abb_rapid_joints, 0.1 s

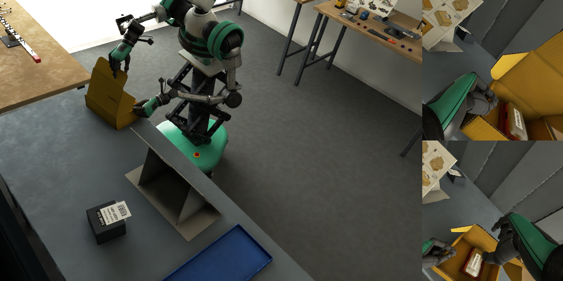R joints 84 14 -60 94 39 -86 48, 578 61 1057, 17 6 -98, 94 28 18, 36, tips 15 11 125, 16 79 125, 6 44 75, -10 40 66, -21 39 60. L joints 6 22 -24 115 -27 -35 126, 563 107 876, 70 -66 -27, -69 -72 -1, 0, tips 10 -40 124, 18 -44 123, 6 -46 62, -10 -43 56, -22 -42 51. Torso joints 228. Base. Camera 1294 1306 2059, -54 -47 -70, -74 66 12
T_ROB_R: MoveAbsJ [84.0,14.3,-59.8,93.6,39.4,-86.0,47.9], vmax, fine, tool0;
T_ROB_R: g_MoveTo 35.5;
T_ROB_R: Set_thumb [14.8,11.0,124.6];
T_ROB_R: Set_index [15.8,79.1,124.9];
T_ROB_R: Set_middle [5.8,44.1,74.8];
T_ROB_R: Set_ring [-9.7,40.4,66.1];
T_ROB_R: Set_little [-21.4,38.9,59.5];
T_ROB_L: MoveAbsJ [5.8,22.3,-23.7,114.8,-26.7,-34.6,126.2], vmax, fine, tool0;
T_ROB_L: g_MoveTo 0.0;
T_ROB_L: Set_thumb [9.8,-40.0,123.7];
T_ROB_L: Set_index [18.1,-44.1,123.0];
T_ROB_L: Set_middle [6.1,-46.0,61.9];
T_ROB_L: Set_ring [-9.8,-43.1,56.2];
T_ROB_L: Set_little [-21.9,-42.1,51.0];
Set_torso [228.4];
Set_base [0.0,0.0,0.0];

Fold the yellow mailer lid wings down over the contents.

T_ROB_R: MoveAbsJ [81.5,16.7,-60.6,98.5,36.9,-84.2,49.3], vmax, fine, tool0;
T_ROB_R: g_MoveTo 37.0;
T_ROB_R: Set_thumb [15.7,11.4,124.5];
T_ROB_R: Set_index [14.9,81.8,125.4];
T_ROB_R: Set_middle [5.6,44.2,75.0];
T_ROB_R: Set_ring [-9.7,40.4,66.2];
T_ROB_R: Set_little [-21.2,38.9,59.6];
T_ROB_L: MoveAbsJ [5.8,21.8,-23.8,113.8,-27.2,-34.1,126.5], vmax, fine, tool0;
T_ROB_L: g_MoveTo 0.3;
T_ROB_L: Set_thumb [17.4,-61.7,115.1];
T_ROB_L: Set_index [20.7,-29.8,115.3];
T_ROB_L: Set_middle [6.1,-44.8,63.7];
T_ROB_L: Set_ring [-9.8,-42.7,56.4];
T_ROB_L: Set_little [-21.5,-42.0,51.3];
